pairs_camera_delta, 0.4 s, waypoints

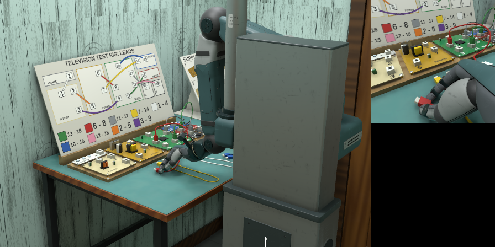R -78 151 1741, -72 68 15, -10 -31 95, 2, tips 16 34 124, 16 58 125, 7 44 67. Base. Camera 698, 0 -95 -31

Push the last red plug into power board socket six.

position x=+0 y=+1 z=+8 rotation rx=-1.1 ry=+1.0 rz=+17.0 grip=-2 thumb thumb_x=+0 thumb_y=+7 thumb_z=-2 index index_x=+1 index_y=-6 index_z=-2 middle middle_x=+0 middle_y=+0 middle_z=+0 | base forward=+0 left=+0 turn_left=+0.0
